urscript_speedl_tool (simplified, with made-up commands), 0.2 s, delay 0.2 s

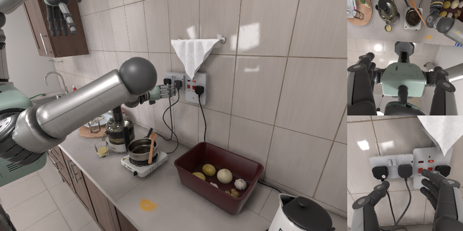R -44 255 945, 68 0 73, 73 -1 -68, 72, tips 0 -45 145, 23 43 147, 0 45 147, -23 42 147. L -413 -35 766, 0 100 0, 74 0 -68, 126, tips 0 76 145, 23 -74 147, 0 -74 147, -23 -74 147. Camera 698, -2 41 91, 100 5 0

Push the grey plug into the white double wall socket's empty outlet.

right: speedl(in_tool([-0.003, 0.000, -0.005, 0.00, 0.00, 0.00]), a=5)
right: rq_move(113)
right: set_thumb([0.000, 0.000, 0.000])
right: set_index([0.000, 0.000, 0.000])
right: set_middle([0.000, 0.000, 0.000])
right: set_ring([0.000, 0.000, 0.000])
left: speedl(in_tool([0.002, 0.000, 0.000, 0.00, 0.00, 0.00]), a=5)
left: rq_move(0)
left: set_thumb([0.000, 0.000, 0.000])
left: set_index([0.000, 0.000, 0.000])
left: set_middle([0.000, 0.000, 0.000])
left: set_ring([0.000, 0.000, 0.000])
